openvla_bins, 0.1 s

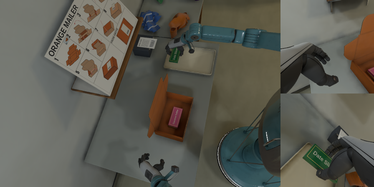R 212 -241 1250, 18 41 90, -94 -19 27, 49, tips 15 14 124, 21 78 125, 4 78 125. L 62 288 908, 33 -14 93, 93 23 -29, 50, tips 15 -14 125, 21 -79 125, 4 -79 125. Base. Camera 1906, -18 -41 -89

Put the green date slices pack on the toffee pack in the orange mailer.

131 141 115 130 126 131 92 128 128 128 128 128 128 128 128 128 128 128 128 128 128 128 133 128 128 128 128 128 128 128 128 128 128 128 128
